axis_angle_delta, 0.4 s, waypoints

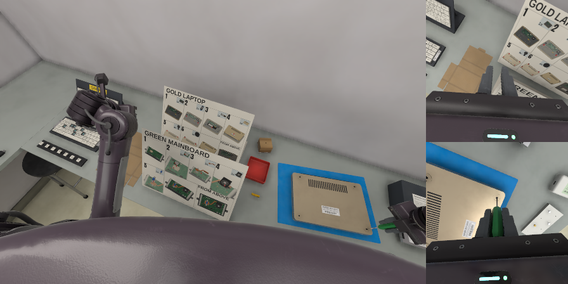R 256 -596 124, 0 0 -100, -94 -34 0, 18. L 494 329 330, 56 6 -83, 10 -99 0, 14. Base. Camera 122 4 813, 52 5 -85, 9 -100 0

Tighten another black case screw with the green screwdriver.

right position: 0.1 0.0 0.0; rotation: 0.00 0.00 1.00 54.6; gripper: 0.0
left position: 0.0 0.0 0.0
base: 0.0 0.0 0.0
